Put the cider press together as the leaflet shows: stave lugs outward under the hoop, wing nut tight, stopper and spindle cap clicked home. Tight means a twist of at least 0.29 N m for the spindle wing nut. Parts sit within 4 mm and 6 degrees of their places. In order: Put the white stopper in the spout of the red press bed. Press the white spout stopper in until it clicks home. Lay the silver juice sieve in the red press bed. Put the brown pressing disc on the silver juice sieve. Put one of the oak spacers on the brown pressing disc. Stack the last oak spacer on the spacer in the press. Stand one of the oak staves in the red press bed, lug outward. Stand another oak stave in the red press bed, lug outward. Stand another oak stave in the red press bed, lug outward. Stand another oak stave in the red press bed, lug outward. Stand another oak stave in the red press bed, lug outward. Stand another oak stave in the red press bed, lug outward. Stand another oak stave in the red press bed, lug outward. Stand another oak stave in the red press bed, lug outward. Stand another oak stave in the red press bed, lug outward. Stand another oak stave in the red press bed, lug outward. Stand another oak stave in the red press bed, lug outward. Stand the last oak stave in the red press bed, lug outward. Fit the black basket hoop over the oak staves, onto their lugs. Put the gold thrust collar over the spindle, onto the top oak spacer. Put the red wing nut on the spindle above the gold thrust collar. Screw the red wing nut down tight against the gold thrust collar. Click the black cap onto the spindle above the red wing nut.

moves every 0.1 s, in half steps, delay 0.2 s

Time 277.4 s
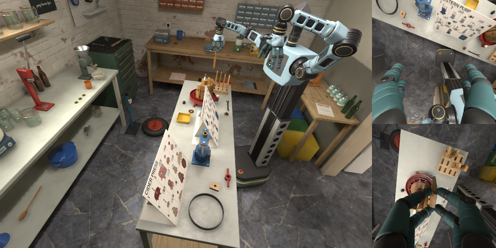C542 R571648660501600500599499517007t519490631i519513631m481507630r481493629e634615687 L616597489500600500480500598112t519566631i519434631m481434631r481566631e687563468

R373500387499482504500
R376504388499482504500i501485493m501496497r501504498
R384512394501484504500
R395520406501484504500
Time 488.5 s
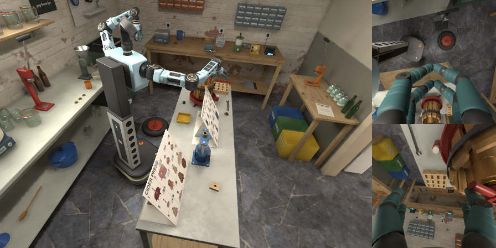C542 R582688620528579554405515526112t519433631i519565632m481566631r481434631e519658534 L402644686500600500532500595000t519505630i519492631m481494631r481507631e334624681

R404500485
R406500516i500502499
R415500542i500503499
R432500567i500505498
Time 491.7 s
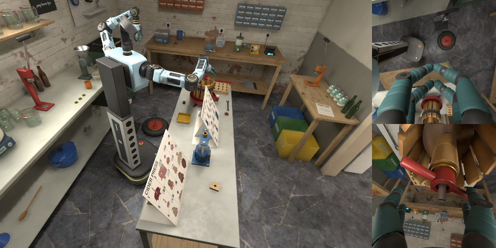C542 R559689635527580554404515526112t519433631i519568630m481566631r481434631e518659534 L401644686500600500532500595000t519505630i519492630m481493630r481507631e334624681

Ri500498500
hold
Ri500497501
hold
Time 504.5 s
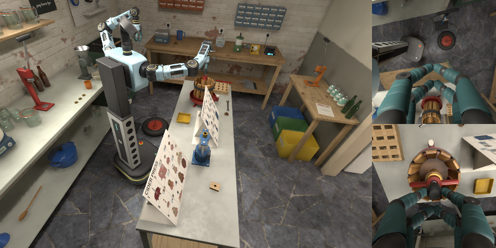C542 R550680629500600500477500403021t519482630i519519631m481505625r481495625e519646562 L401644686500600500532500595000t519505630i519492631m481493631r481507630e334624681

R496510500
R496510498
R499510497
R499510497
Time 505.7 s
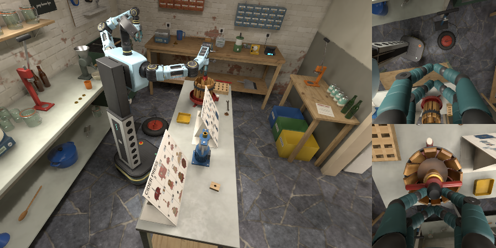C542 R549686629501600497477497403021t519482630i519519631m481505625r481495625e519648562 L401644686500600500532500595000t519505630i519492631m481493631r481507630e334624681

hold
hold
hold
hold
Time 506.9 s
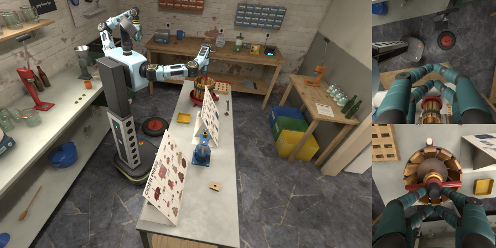C542 R550686629500600497477497403030t519478630i519523631m481509626r481491626e519648562 L401644686500600500532500595000t519505630i519492630m481493631r481507630e334624681

Ri500501500m500510502r500490502
Rm500506501r500494501
R496496498
R496482498r500498501
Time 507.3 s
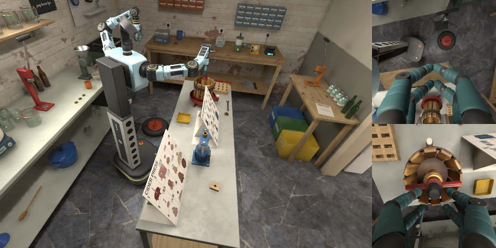C542 R550686629500600497477497403042t519471631i519529631m481526630r481474630e519648562 L401644686500600500532500595000t519505630i519492630m481493631r481507631e334624681

R494460499
R480436500
R466418503e491456507
R450412505e488438508
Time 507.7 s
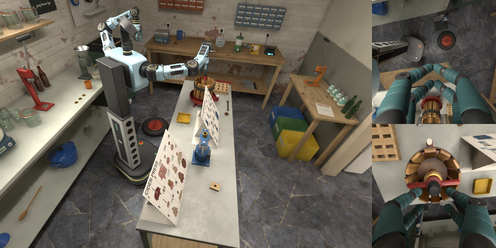C542 R549682629500600497477497403042t519471631i519529631m481528631r481471631e519647563 L402644686500600500532500595000t519505630i519492630m481493631r481507631e334624681

R443412506501500503500e483432504
R448426504e483440504
R460446502e485454504
R478470500
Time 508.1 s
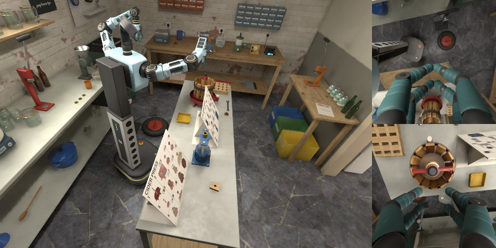C542 R541666631500600497477498403042t519471631i519529631m481528631r481471631e517637563 L401644686500600500532500595000t519505630i519492630m481493631r481507631e334624681

hold
R496496498
hold
Lr500496498
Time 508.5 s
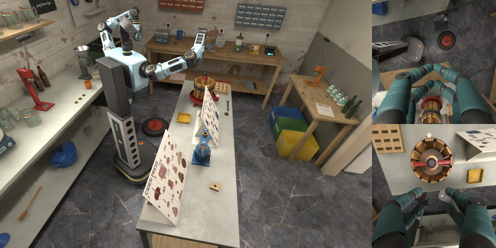C542 R537661631499600497477497403042t519471631i519529631m481528631r481471631e516631563 L401644686500600500532500595000t519505630i519492630m481493631r481507631e334624681

Lm500504498
hold
hold
hold
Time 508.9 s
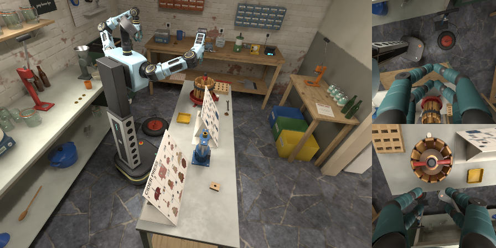C542 R537661631499600497477497403042t519471631i519529631m481528631r481471631e516631563 L401644686500600500532500595000t519505630i519492630m481494630r481507630e334624681

hold
Lm500503499
hold
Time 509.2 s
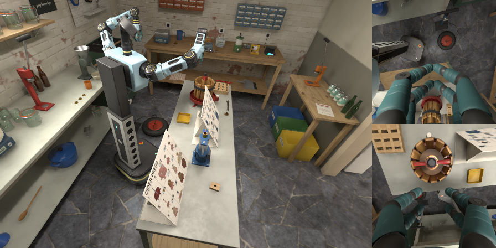C542 R537661631499600497477497403042t519471631i519529631m481528631r481471631e516631563 L401644686500600500532500595000t519505630i519492630m481494630r481507630e334624681

hold
hold
hold
hold
hold
hold
hold
hold
Lr500497499
hold
Li500504499
hold
hold
hold
hold
hold
hold
hold
hold
hold
hold
hold
hold
Lr500496498
hold
hold
Lr500496499
hold
Li500503499
hold
hold
hold
hold
hold
hold
hold
hold
hold
hold
hold
Lr500497498
hold
hold
hold
hold
hold
hold
hold
hold
hold
hold
hold
hold
Lr500496499
hold
hold
hold
hold
hold
hold
hold
hold
hold
hold
Li500504498
hold
hold
hold
hold
hold
hold
Li500503499
hold
hold
hold
Lr500497498
hold
hold
hold
hold
hold
hold
hold
hold
hold
hold
hold
hold
Lr500496499
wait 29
Lr500497498
hold
hold
hold
hold
hold
hold
hold
hold
hold
hold
hold
hold
hold
hold
Lr500496499
done
